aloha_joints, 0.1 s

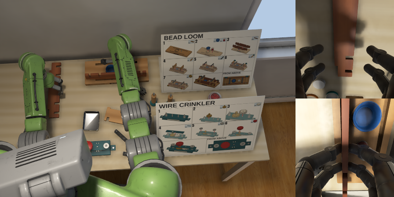R joints -19 52 -2 41 35 -110 43, 644 -7 66, 1 0 -100, 98 20 1, 3, tips 19 -8 146, 18 10 146, -18 9 146, -18 -9 145. L joints 14 -7 63 46 46 -129 132, 514 308 81, 0 0 -100, 18 -98 0, 71, tips 18 44 146, 18 -43 147, -18 -43 146, -18 44 146. Torso joints 746. Base. Camera -25 -194 1469, 37 4 -93, 12 -99 0
[0.249, -0.116, 1.106, 0.800, 0.808, -2.246, 2.304, 0.56, 0.018, 0.044, 0.146, 0.018, -0.043, 0.147, -0.018, -0.043, 0.146, -0.018, 0.044, 0.146, -0.330, 0.904, -0.031, 0.723, 0.615, -1.926, 0.752, 0.02, 0.019, -0.008, 0.146, 0.018, 0.010, 0.146, -0.018, 0.009, 0.146, -0.018, -0.009, 0.145, 0.746, 0.000, 0.000, 0.000]

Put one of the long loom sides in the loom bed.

[0.249, -0.117, 1.107, 0.800, 0.809, -2.247, 2.305, 0.56, 0.018, 0.043, 0.146, 0.018, -0.043, 0.147, -0.018, -0.043, 0.146, -0.018, 0.044, 0.146, -0.330, 0.890, -0.025, 0.736, 0.618, -1.939, 0.759, 0.00, 0.018, 0.025, 0.124, 0.018, -0.035, 0.111, -0.018, -0.036, 0.112, -0.018, 0.033, 0.112, 0.746, 0.000, 0.000, 0.000]
